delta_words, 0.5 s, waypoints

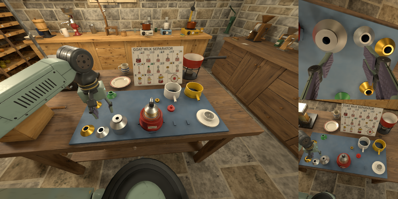R -215 370 292, 1 100 0, -94 1 -35, 56. Base. Head -5 45. Camera 529, 0 71 71, 100 0 0

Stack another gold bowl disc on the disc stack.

R left 127 down 67 near 22 tipaway 0
